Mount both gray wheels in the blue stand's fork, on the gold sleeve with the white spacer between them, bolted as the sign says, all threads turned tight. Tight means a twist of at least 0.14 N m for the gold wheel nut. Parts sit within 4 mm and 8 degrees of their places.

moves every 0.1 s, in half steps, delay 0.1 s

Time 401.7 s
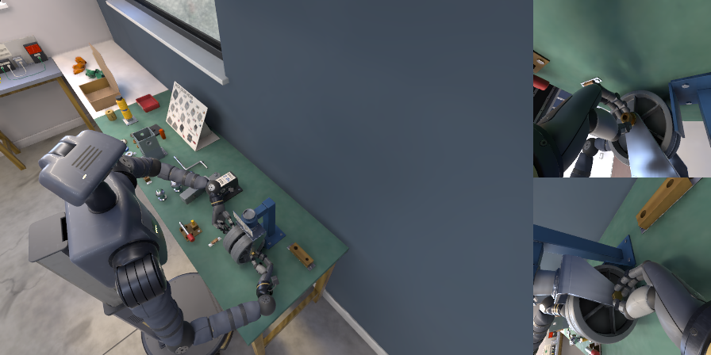C549 R486777375436500577566551555012t515532624i524560626m506558625r490541558l479540553e428752295 L459776407563505423539412526012t515468625i525440626m507443625r490457556l478459551e362731468

Rr499501498l500501499
L502500500
L502500498504500496500
Ri497487496r500501499l500501499 L502502498529500467500t504484495i497513495m499504498l500499500
L502504498555500435500t504482494i497514495m499505498
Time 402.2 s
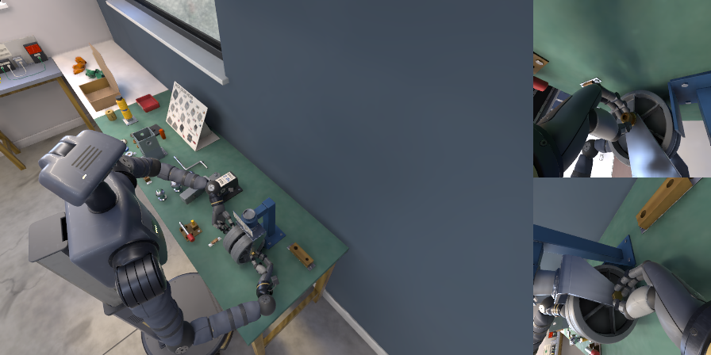C549 R486777375436500577566551555012t515532624i524560626m506557625r490542556l478541552e428752295 L459777407564506423529406517012t515469625i524441625m506443625r490457556l478458551e360731468

L500502498565500423500t504479493i497514495m500506498
L500500498565500423500t505477492e435524461
L502500498565500425500t504477492i496515494
L502500498565500425500
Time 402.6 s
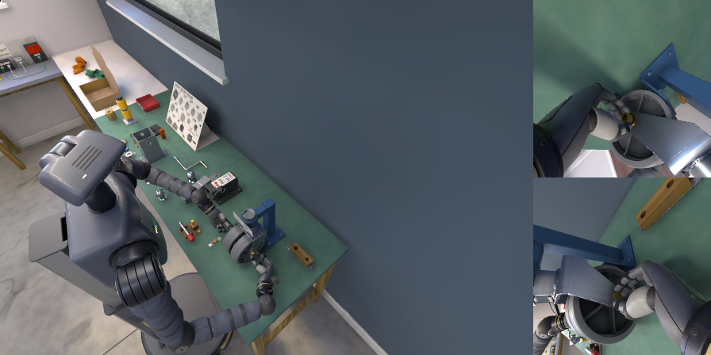C549 R487777375436500577566551555012t515532624i524560626m506557625r490542556l478542551e428752295 L459777407567505426473408470012t516469625i524441626m507443625r490457556l478458551e347734461

L498500500545500445500
L496500504520500476500
L496500504
hold
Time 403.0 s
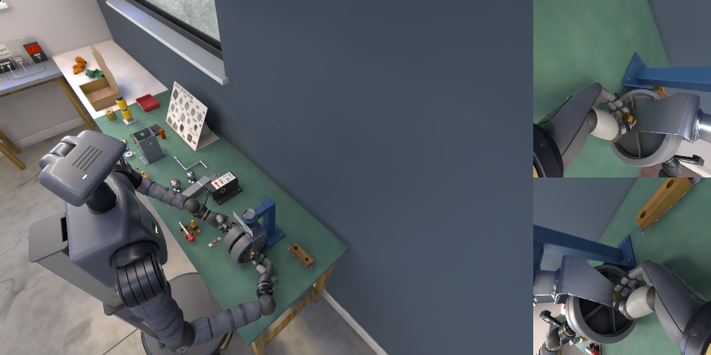C549 R487777375436500577566551555012t514532624i524560626m506557625r490542556l478542551e428752295 L459777407567504426452426453012t516469624i523440626m507443625r490457556l478458551e340738454

Lt502479493i498516494m499506497
hold
Lt501481493i498514494
Lt501491498i499507498m500502499
Lt500501500i499500500m501500500
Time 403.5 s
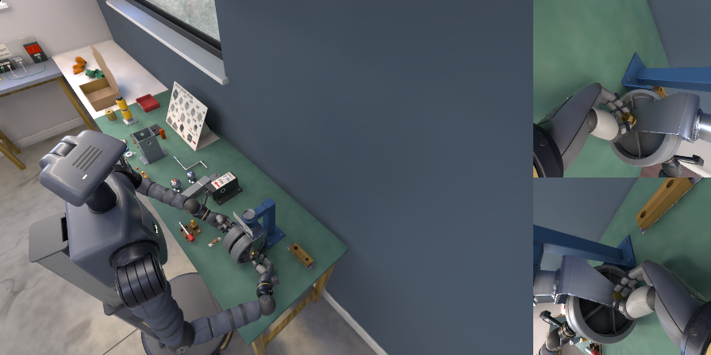C549 R487777375436500577566551555012t514532624i524560626m506557625r490542556l478542551e428752295 L459777407567504426452426453012t516468624i523440626m506443625r490457556l478458551e340738453

Lt500502500i499498500m501498500
Lt500503500i499498500m500497500
Lt500504500i500497500m500496500
Lt500505500i500494500m500490500r500501502l500501501
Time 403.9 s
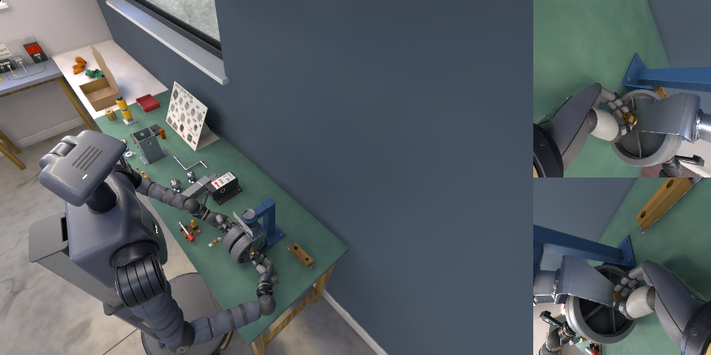C549 R487777375436500577566551555012t514532624i524560626m506557625r490542556l478542551e428752295 L458777408567504426452426453018t516471625i522437626m507440625r490457556l478458551e340738453

Lt499502500i501496499m500492500r500502506l501502505
L500500502m500495500r500501504l501503505
Ri498487494m500493497r500501500 Lr500502506l501502505
Lr500501505l500500503
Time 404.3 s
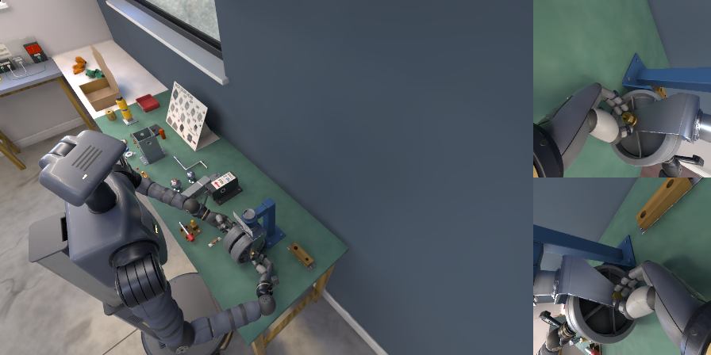C549 R487777375436500577566551555012t514532624i524560626m506557625r490542556l478542551e428752295 L459777408567504426452426453027t515474625i523432625m507432626r490458561l479461556e340738454

L500494496498504498500r500502503l500500503
L500488494496508496500r500500502
L504482500496506498500
L512478510
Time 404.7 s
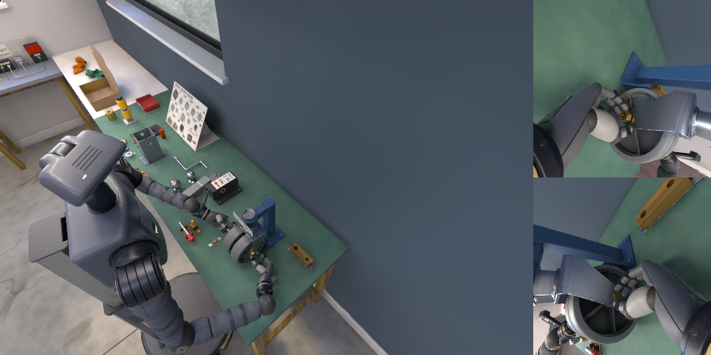C549 R486777375436500577566551555012t514532624i524559625m506558625r490543556l478542551e428752295 L459775407565501424450426456027t515474625i524432625m507432626r490460565l478461559e342736457

L510470508i500501500m500501500r500500501
L502466502500502498500m500503499
L490474492
L480486482m499505498
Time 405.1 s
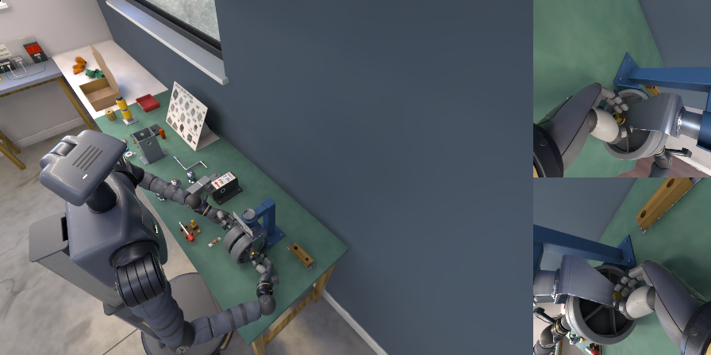C549 R486777375436500576566551555012t514532624i524559625m506557625r490543556l478542551e428752295 L460768408564501423448426457028t515474625i524433625m507430626r490460566l478461559e342734459

L474502478
L472518476
L474528474m498501500
L482528480m499497502
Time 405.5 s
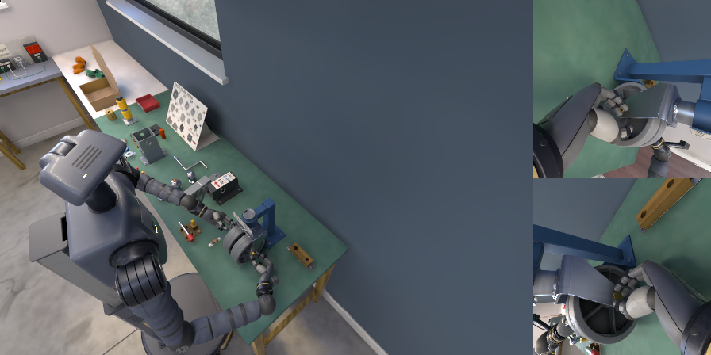C549 R486777375436500577566551555012t514532624i524560625m506558625r490543556l478542551e428752295 L455769404564501423448426456025t515474625i524433625m506437623r490460566l478461559e337736455

L490532488
L498538496i500496501m500498501
L512530508i501494501m501498500
L522516520i501494501
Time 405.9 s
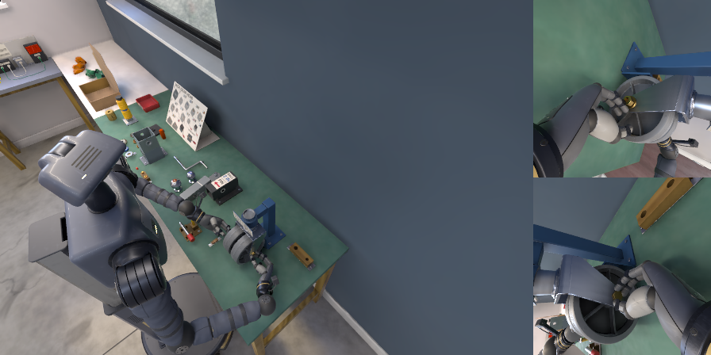C549 R486777375436500577566551555012t514532624i524560625m506558625r490543556l478542551e428752295 L453776402564501423449426457025t515474625i523436625m505434625r490460566l478461559e338737453

L524500522i501495501
Rt505521492i497486495m500493497 L524486522
L522478520
L520474516i500502500
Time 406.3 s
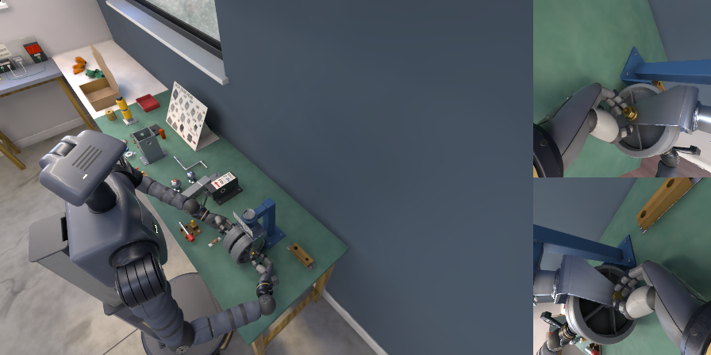C549 R486777375436500577566551555012t515532624i524560625m506558625r490543556l478542551e428752295 L459775406564501423449426457029t515474625i524429626m506432625r490460566l478461559e343736457

L512470510i500503500m500501500
L502466502
L488474492m500504500
L478486482i500501499m500504499
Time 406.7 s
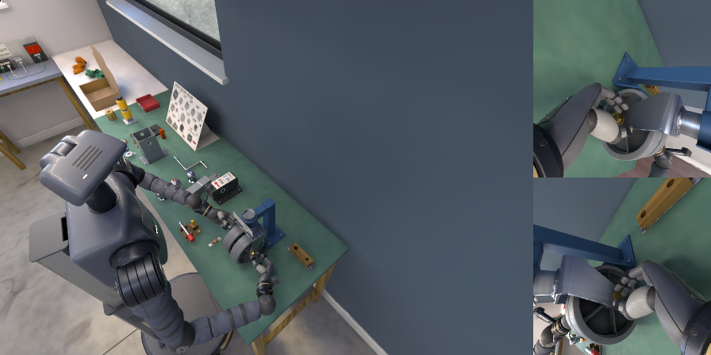C549 R486777375436500577566551555012t515532624i524560625m507557625r490543556l478542551e428752295 L461769408564500423448426457028t515474625i524432626m507430626r490460566l478461559e342735458

L474502478m499504499
L474518476m499503499
L474530476
L482530480m499497501
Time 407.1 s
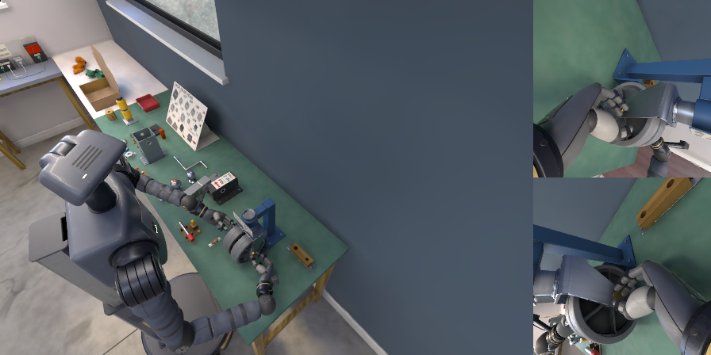C549 R486777375436500577566551555012t516532624i524560625m507558625r490543556l478542551e428752295 L455769404564501423449426456024t515474625i524433625m506437624r490460566l478461559e337736454

L490532488m500497501
L498536496m500498501
L510530508i500494502
L522518518i500493502m500499500
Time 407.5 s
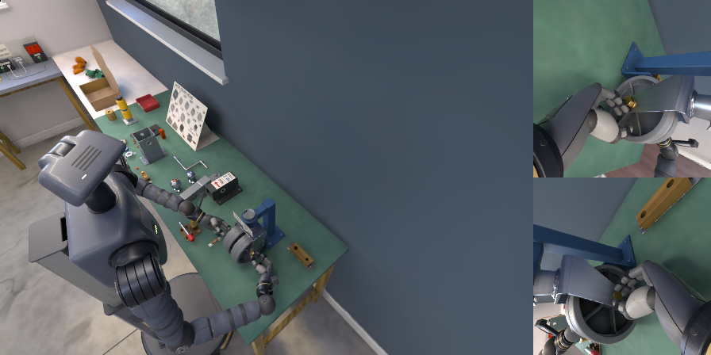C549 R486777375436500577566551555012t516532624i524560625m507558625r490543556l478542551e428752295 L453776402564501423449426457024t515474625i523436624m506433625r490460566l478461559e338738453

L526502522i500494502
L524486522e524492526
L518488518i501499500e520492522
L510502516i501502499e512494514
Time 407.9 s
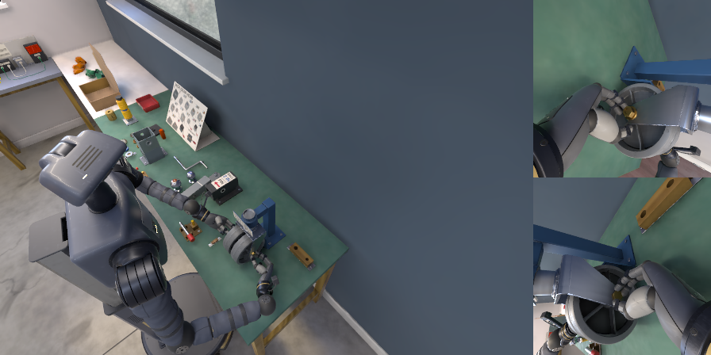C549 R486777375436500577566551555012t516532624i524560625m507557625r490543556l478542551e428753295 L459776406564500423448426457029t515474625i523428627m506433625r490460566l478461559e343736457

L504508510i500503499e506496508
Rt502521493m499494497 L500506504i500503499
hold
hold
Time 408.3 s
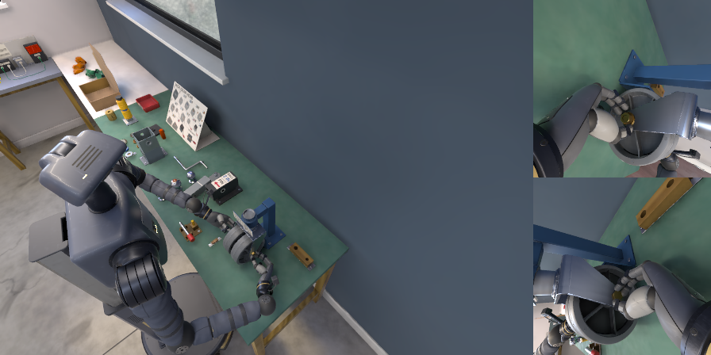C549 R486777375436500577566551555012t515532624i524560625m506557625r490543556l478542551e428752295 L460777407564501423449426457027t515474625i524432625m506433625r490460566l478461559e344736458

L496494494
L496486490
L504480498
L512476508
